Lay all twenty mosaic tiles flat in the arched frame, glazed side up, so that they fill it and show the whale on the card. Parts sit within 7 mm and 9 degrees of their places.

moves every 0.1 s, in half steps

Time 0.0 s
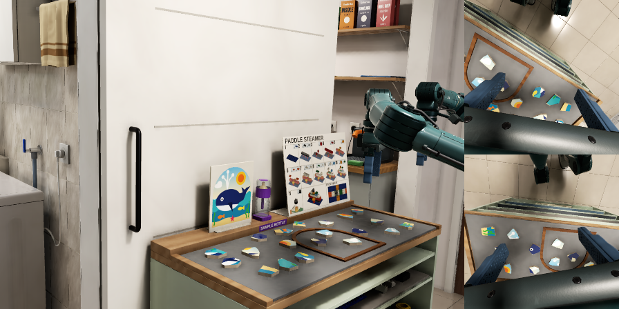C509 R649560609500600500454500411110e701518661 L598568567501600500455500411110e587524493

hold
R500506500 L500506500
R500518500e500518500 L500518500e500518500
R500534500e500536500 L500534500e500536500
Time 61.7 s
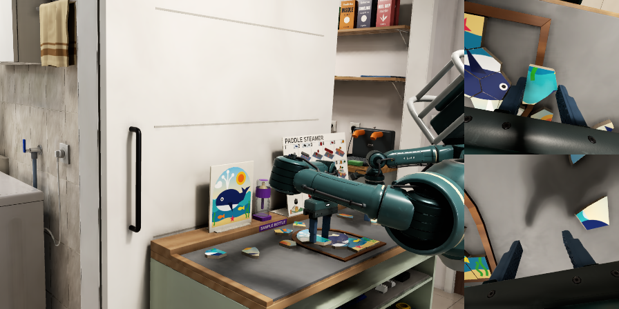C509 R631622664500600500560500580064e703558650 L572623596500600499424500434048e536559531

R541510594502488499500 L591500594502496499500e571500603
R536514576502490499500 L591500594501496502500e581500597
R524516551502492499500 L587502591
R514512533 L585504590502498499500
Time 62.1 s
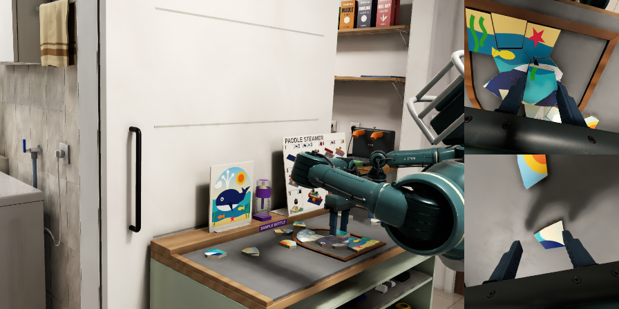C509 R639624680501600500553500585064e705560650 L591623616500600499426499432048e554559552

R506506515 L576508579502496499500
R500502504 L564514565
L544514546
L523512529
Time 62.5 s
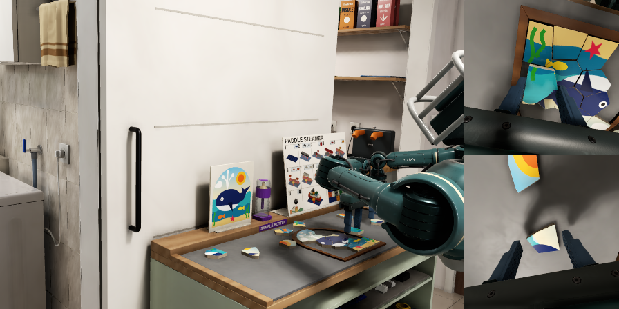C509 R639625682501600500553500585064e705560650 L605625630500600500428500431048e571563564

L508508514
L502502503
hold
hold
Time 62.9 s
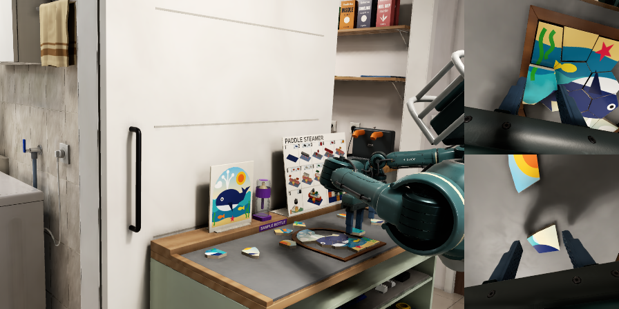C509 R639625682501600500553499585064e705560650 L607626632500600500428500431048e573564565

R500506500 L497506504
R500514500 L499514507
R500518500 L501518506
R500518500 L501514502
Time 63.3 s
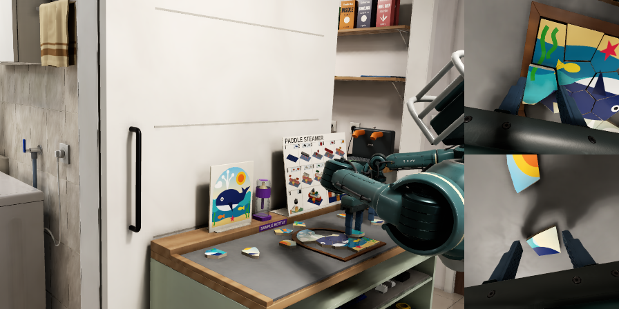C509 R639628682501600500553499585064e705561650 L606628633500600500428500431048e574565566

R500516500 L498508497
R500512500 L497504495
R500508500 L498504497
R500504500500500500483 L499504498500500500510
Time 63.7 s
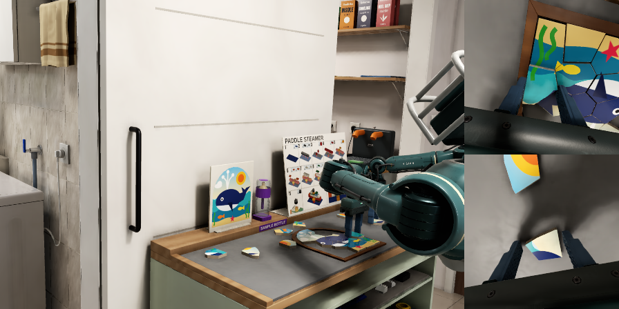C509 R639630682501600500553499585064e705562650 L606630632500600500427500431048e573566565

L499504498500500500505
hold
hold
R500498500 L500498500
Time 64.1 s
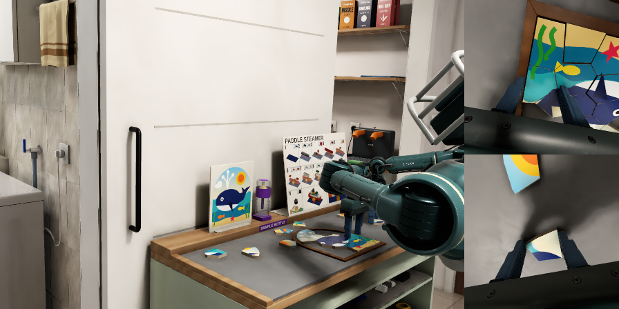C509 R639630682501600500553499585051e705562650 L606630632500600500427500431053e573566565

R500488500 L500490500
R499478498 L497482499500500500521
R490470490500496500500 L485472494500498500500
R477468476500490500500 L467468486500494500500
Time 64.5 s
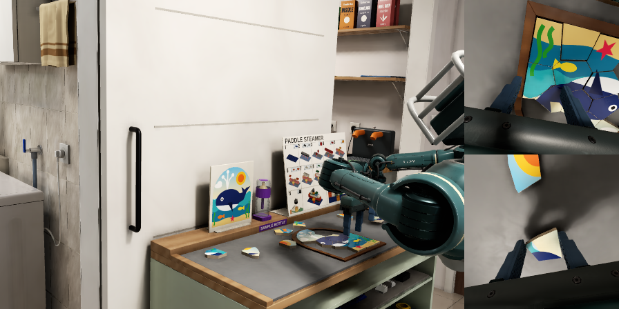C509 R639627681501600500552499585051e705561650 L605627632500600500428500431066e572564565

R458470457500484500500 L442474475500488500500
R442476441498478501500 L416480464500484500500
R427486426498472501500e449478508 L396490457499482498500
R417496416500468500500 L383496451499478498500
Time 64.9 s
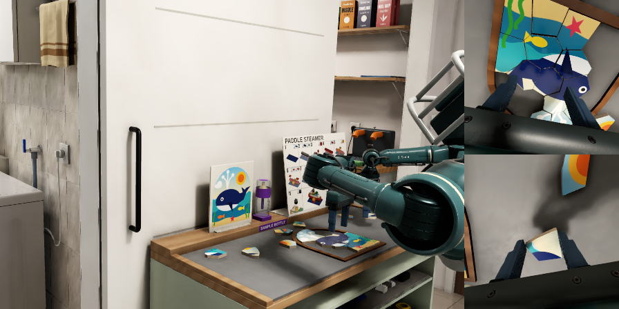C509 R627622670500600500538500592051e698558651 L588623625500600500436500424074e558561556

R415500412500468500500 L378500449500476500500
R416500414500468500500 L378500449500478500500
R415500412498468501500 L378500449498478501500
R415500412498468501500e412486494 L380502448498478501500
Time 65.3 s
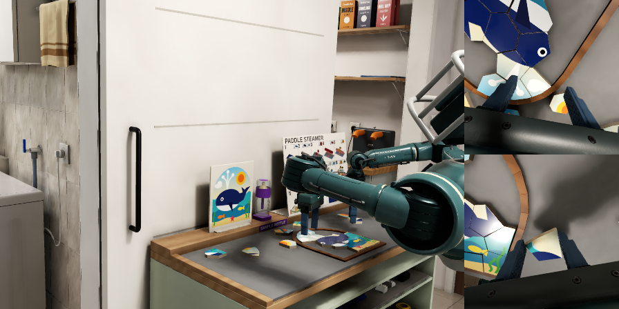C509 R608621652501600500515499599051e682555652 L563623614501600500449501414074e543561542

R414500411498466501500 L377502447498476501500
R415498412500468500500 L378500449500476500500
R415500412500468500500 L376500450500476500500e469500444
R415500412500468500500 L378500449500478500500e475496447
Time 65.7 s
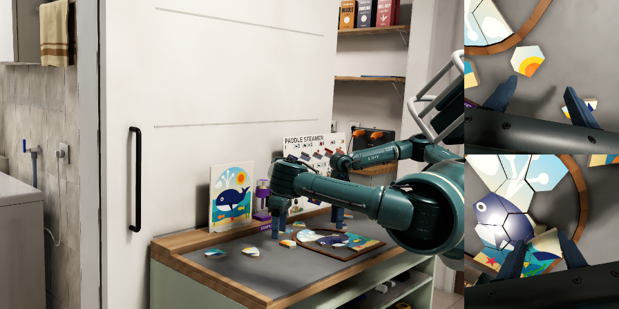C509 R590621633501600500491500600051e661553648 L537623603501600500465500406074e534561528

R415502412498468501500 L378500449500478500500
R418504415500468500500 L378500449500476500500
R426510424501470502500 L378504449498476501500
R439514436501476502500 L380504450498478501500
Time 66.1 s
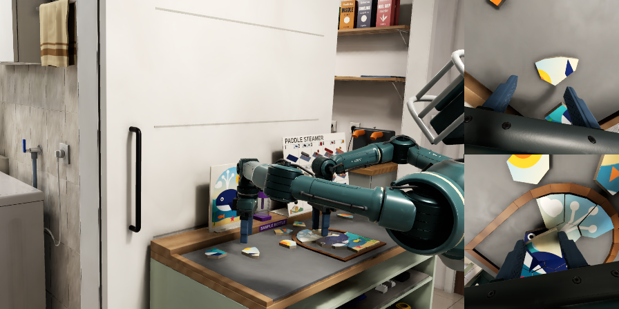C509 R573622615501600500468500595051e642555639 L510623592501600500482500402074e531562520

R458514457499484503500 L395510455500480500500
R475512475498490501500 L415514463500482500500
R488506491 L442514475501488502500
R498502497 L465512487499494503500
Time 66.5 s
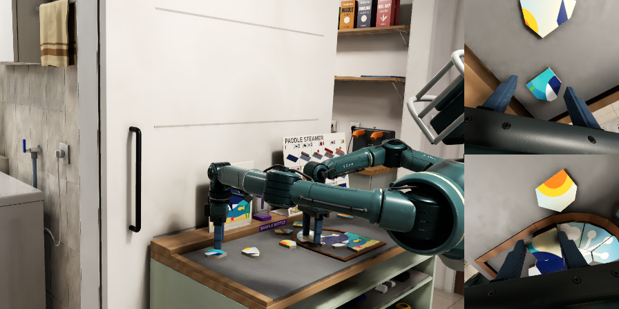C509 R566625609501600500460501592051e635557635 L493625585501600500494500400074e531565520

L483508494
hold
hold
hold
R498506501
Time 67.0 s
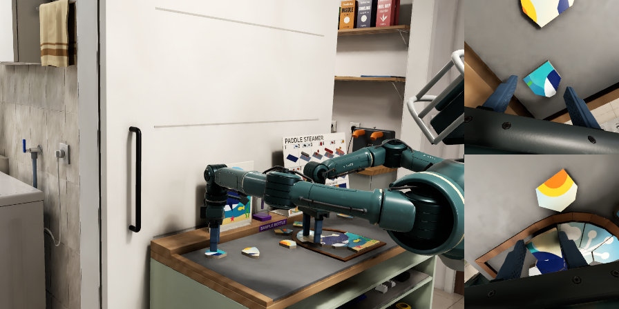C509 R566625609501600500460501592051e635557635 L490626584500600500495500400074e531566521

R496514500
R497516499
R499514498
R500508500
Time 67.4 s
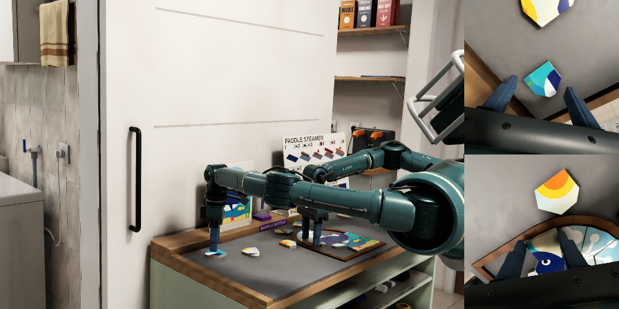C509 R566628609501600500460501592051e634559635 L490626584500600500495500400074e531566521

R502504503
R502502503
R501506502500500500510
R500504500500502500505
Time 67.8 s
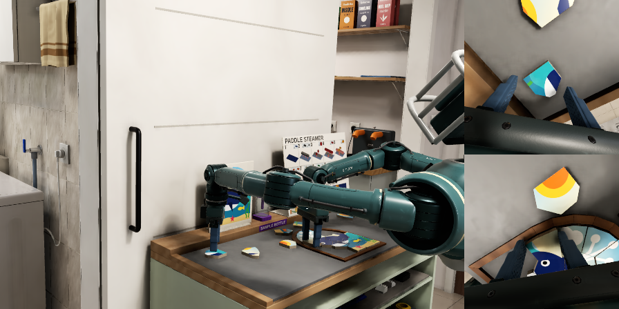C509 R566629609501600500460501592051e634560635 L490626584500600500495500400074e531566521

hold
hold
hold
R500492500e501486497
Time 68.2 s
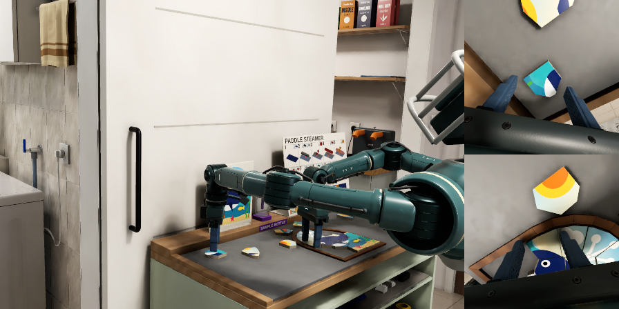C509 R566629609501600499461501592056e634560635 L490626584500600500495500400074e531566521

R499482503500500500504e501484497
R493472513
R485470527
R473474547502502499500
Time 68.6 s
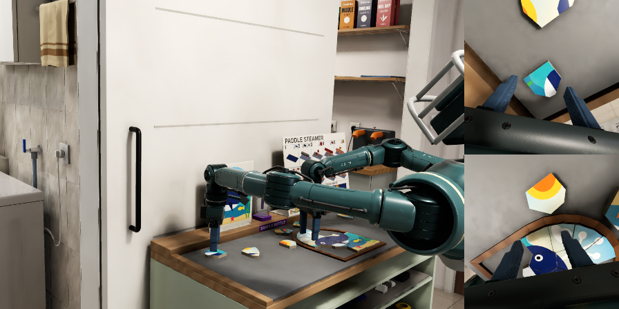C509 R565624612500600499461501592060e634557635 L490626584500600500495500400074e531566521

R464480566502504499500
R455492584501506502500 L500500500
R450502594501506502500
R452510586
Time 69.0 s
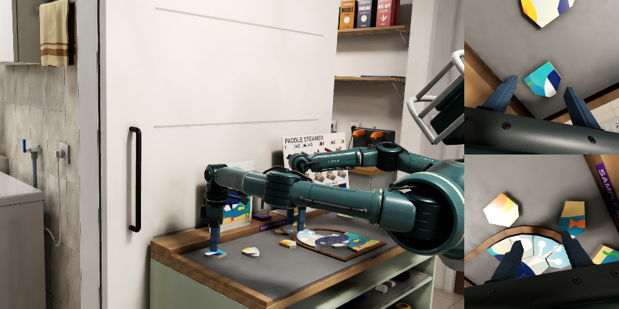C509 R555622631501600499465501594060e630560631 L490626584500600500495500400074e531566521

R458514573502504499500
R473514550503504501500
R484512529
R493506516
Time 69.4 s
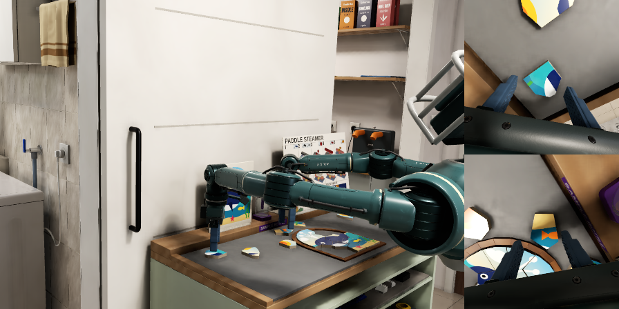C509 R550625640501600500467501594060e623565624 L490626584500600500495500400074e531566521

hold
hold
hold
R500512500
R500522500
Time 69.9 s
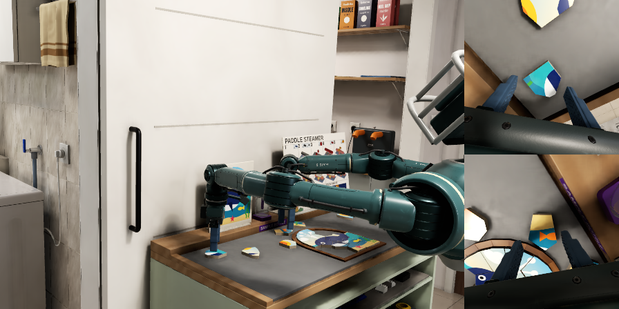C509 R550625640500600500467500594060e622566624 L490626584500600500495500400074e531566521

R500524500
R500518500
R499514498
R500508500500500500482
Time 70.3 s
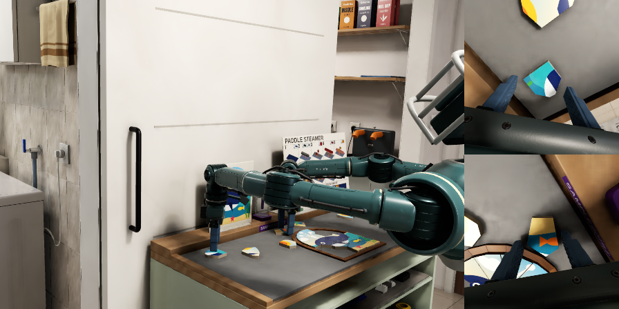C509 R550630640501600500467500594060e622568624 L490626584500600500495500400074e531566521

R500502500
hold
hold
R500498500
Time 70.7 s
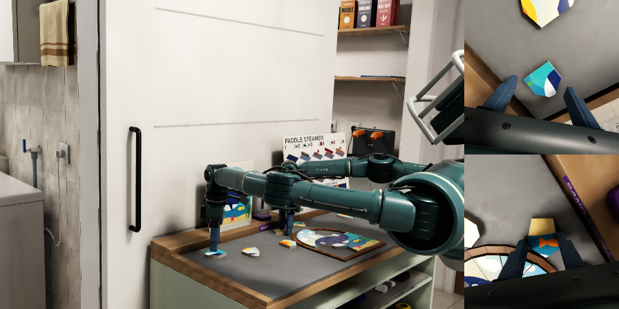C509 R550630640501600500467500594047e622568624 L490626584500600500495500400074e531566521

R500488500
R500478500
R506470494500492500500
R516468487499480498500
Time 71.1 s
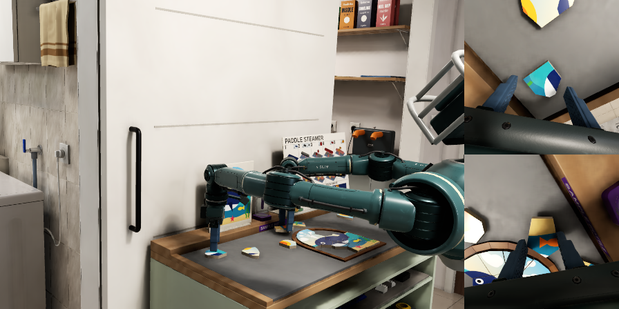C509 R550626640500600500465500594047e623566624 L490626584500600500495500400074e531566521

R527470478499464498500
R534478470500450500500
R542488461500436500500
R548496455499428498500
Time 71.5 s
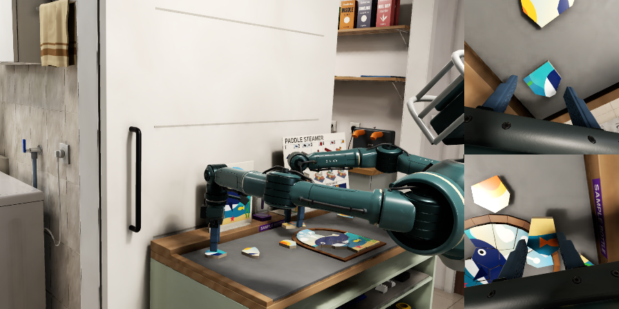C509 R557621634500600501434500575047e631561633 L490626584500600500495500400074e531566521

R550500454499426498500
R550500454499426498500
R552500453499424498500e536486523
R552500453499424498500
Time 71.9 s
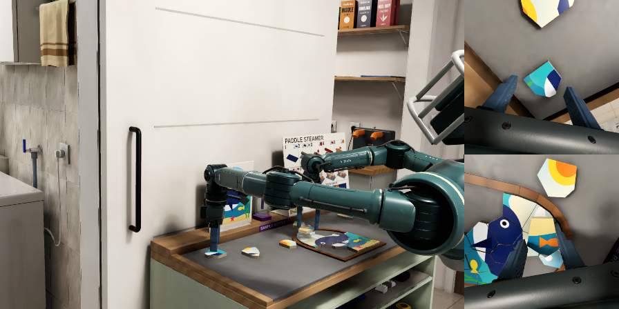C509 R567621624500600501404500529047e640558639 L490626584500600500495500400074e531566521

R550500454499426498500
R550500454499424498500
R551500456499426498500
R550500454499426498500
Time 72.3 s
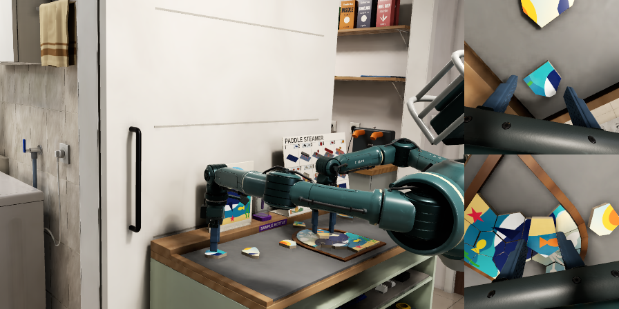C509 R577621615500600500402500481047e646558643 L490626584500600500495500400074e531566521

R550502454499426498500
R551504456499426498500
R545510461497434499500e516498507
R537514468500446500500e510502506
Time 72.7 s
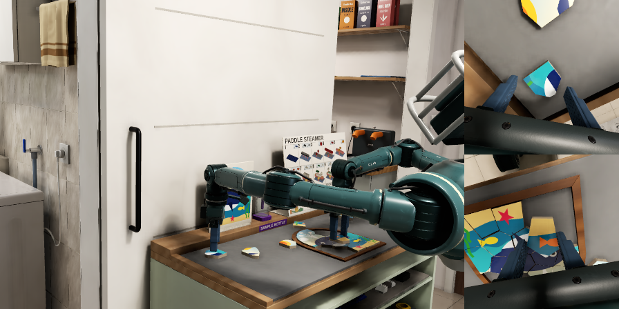C509 R587622606500600500426500433047e650558645 L490626584500600500495500400074e531566521

R524514477500464500500e504504503
R515512485500478500500e501508502
R508506493499490498500
hold
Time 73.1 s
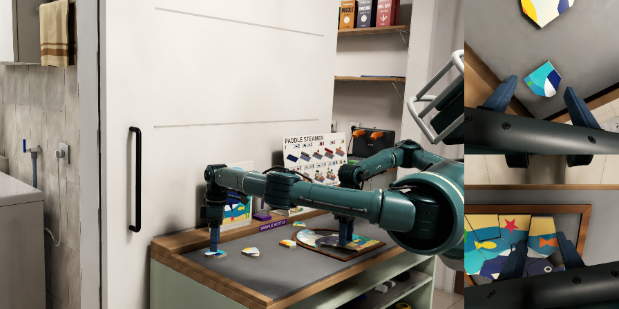C509 R592625602501600500445500417047e651559646 L490626584500600500495500400074e531566521

R500500500500500500500
hold
hold
R495506498 L500506500
R492514498 L498512501
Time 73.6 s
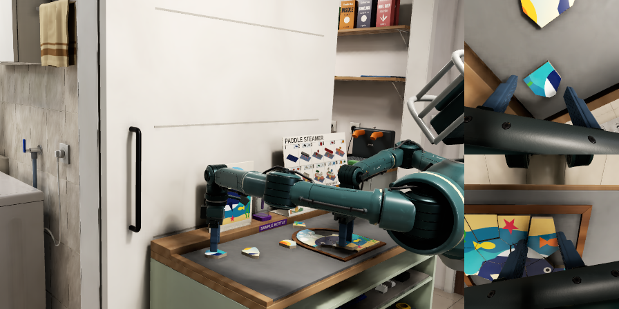C509 R591626601501600500445500417047e650559645 L490627584500600500495500400074e531566521

R495518498 L498518501
R500516500 L501518502
R504512503 L501516502
R506506503 L500512500
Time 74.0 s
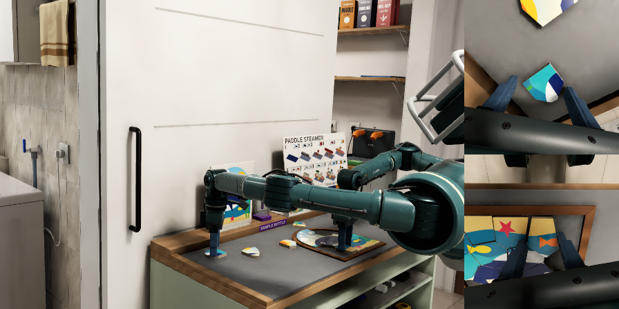C509 R592629602501600500445501417047e650561645 L489631584500600500495500400074e531568522

R505502502 L500508500
R503502501500502500510 L500504500500500500483
R501500502500502500505
R500500500500500500500
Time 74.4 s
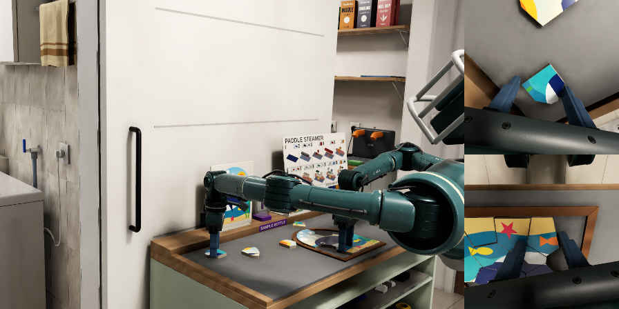C509 R592629602501600500444500417052e650561646 L489631584500600500495500400062e531569522

hold
R500500500
hold
R500498500 L500498500
R500492500 L500488500
R499482503500502500507 L502478499500498500500
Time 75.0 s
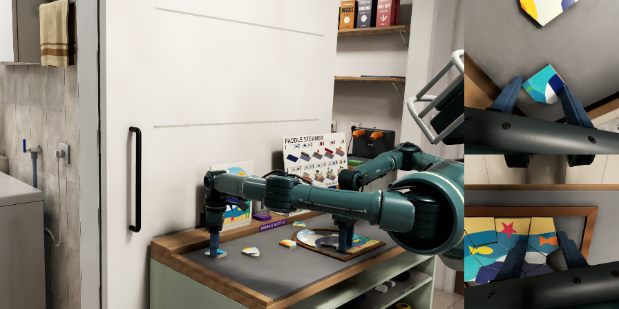C509 R592628602501600500444500417052e651561646 L489631584500600500495500400061e531568522

R493472513500506500500 L510468501500490500500
R484470529500514500500 L520466503500480500500
R473474554500526500500 L536470507500464500500
R463480573500538500500 L551478509500450500500
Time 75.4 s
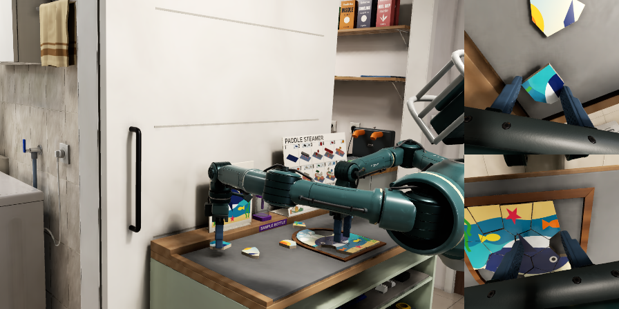C509 R589623608501600500436500423059e652559646 L494624585500600500510500401061e530564519

R453490593500548500500 L564488512500436500500
R448498604501552502500e494500497 L571496513500426500500e497480483
R446502608503554501500 L574500514500424500500
R446500608503554501500 L574498514502424499500
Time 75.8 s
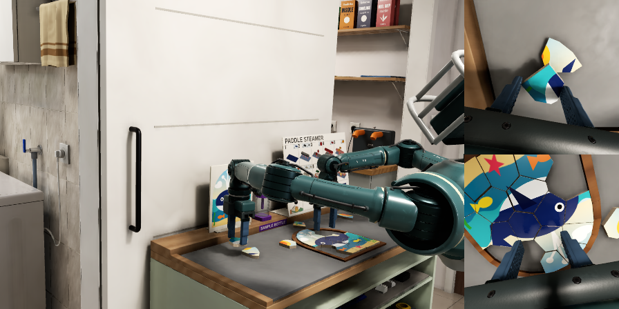C509 R579621629501600500412500452059e651559645 L508623587499600500557500418061e530560516

R445502611503556501500 L576500513502422499500
R448504609501554502500 L575500515500422500500
R453510597501548502500 L577500515500422500500
R460514580503540501500 L577500515502422499500
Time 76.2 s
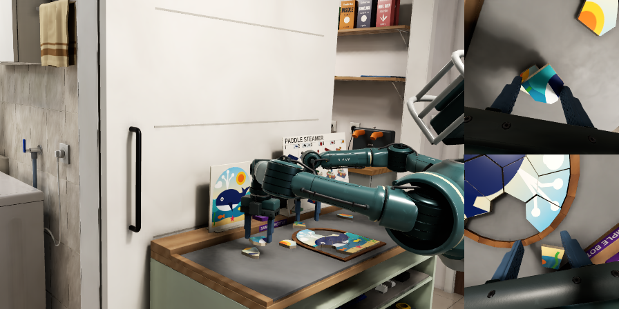C509 R568622651500600499401500489059e642563641 L525623590500600500592500461061e530558516

R470516553503528501500 L574500514502424499500e508482514
R482514533503516501500 L575500515500424500500
R493510516502508499500 L577500515500422500500
L576500513500422500500
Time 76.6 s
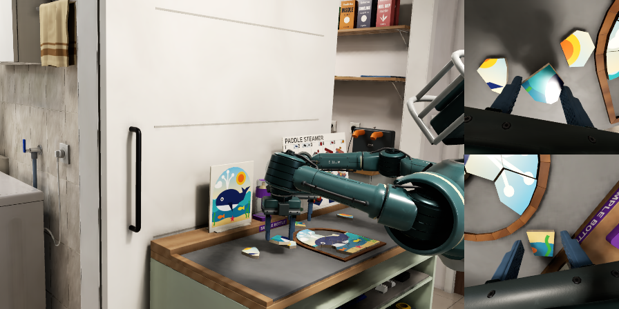C509 R564625659501600500400501504059e635566636 L541623593500600500599500516061e532555520

L576500513502424499500
L577498515502424499500
L575498515502422499500e520478532
L574500514499422498500
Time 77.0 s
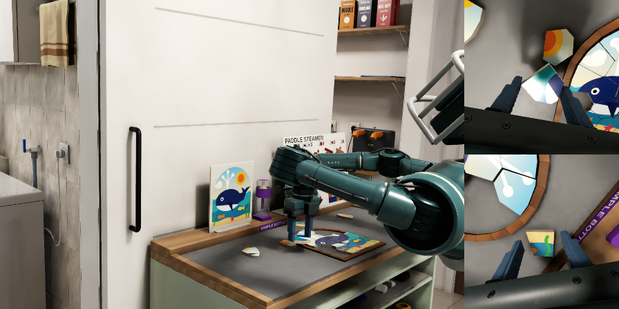C509 R564625659501600500400501504059e635566636 L555623596500600500579500561061e535551526

L576502513499424498500
L574504514500424500500
L566508511500432500500
L554512511502444499500
